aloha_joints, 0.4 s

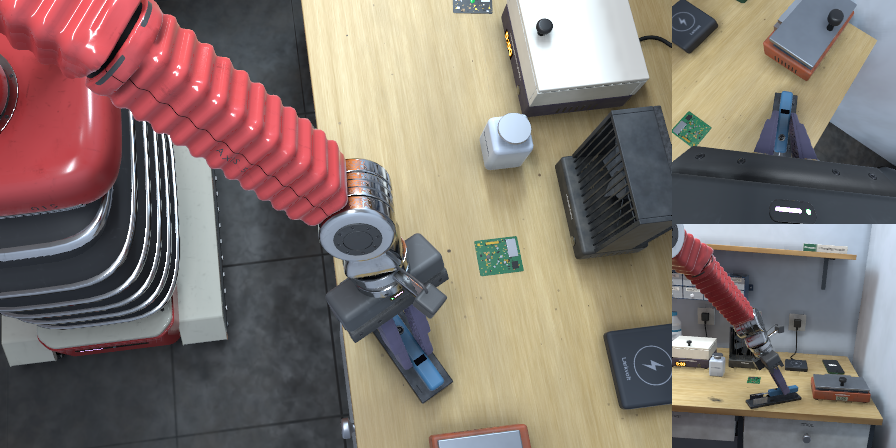R joints -60 37 94 -35 27 -119, 445 584 842, 44 23 -87, 46 -89 -1, 21. Camera 516 476 1718, -27 3 -96, 12 99 0
[-1.042, 0.649, 1.636, -0.614, 0.478, -2.074, 0.16]

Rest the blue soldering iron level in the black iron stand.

[-1.042, 0.672, 1.638, -0.635, 0.460, -2.045, 0.00]
